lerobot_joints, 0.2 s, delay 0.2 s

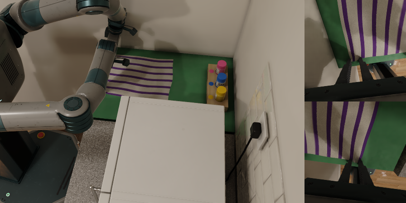R joints 91 -13 -97 87 -79 82 -90, 414 218 915, -17 -2 -99, 15 -99 0, 24. L joints 123 -8 135 128 67 41 97, 384 424 915, -17 -2 -99, 14 -99 0, 27. Torso joints 695. Base. Camera 872 -596 2091, -15 56 -82, 96 28 1
{"right_j1.pos": 91.1, "right_j2.pos": -13.0, "right_j3.pos": -97.2, "right_j4.pos": 87.2, "right_j5.pos": -78.8, "right_j6.pos": 82.2, "right_j7.pos": -89.8, "right_grip.pos": 18, "left_j1.pos": 123.0, "left_j2.pos": -7.7, "left_j3.pos": 135.1, "left_j4.pos": 127.8, "left_j5.pos": 66.9, "left_j6.pos": 40.6, "left_j7.pos": 96.5, "left_grip.pos": 21, "t1.pos": 695.1, "forward.pos": 0.0, "left.pos": 0.0, "turn_left.pos": 0.0}

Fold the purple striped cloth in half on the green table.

{"right_j1.pos": 90.8, "right_j2.pos": -14.3, "right_j3.pos": -97.3, "right_j4.pos": 85.4, "right_j5.pos": -78.7, "right_j6.pos": 82.4, "right_j7.pos": -90.2, "right_grip.pos": 6, "left_j1.pos": 122.7, "left_j2.pos": -8.9, "left_j3.pos": 135.7, "left_j4.pos": 128.1, "left_j5.pos": 67.3, "left_j6.pos": 40.5, "left_j7.pos": 97.6, "left_grip.pos": 8, "t1.pos": 693.2, "forward.pos": -0.1, "left.pos": 0.0, "turn_left.pos": 0.0}
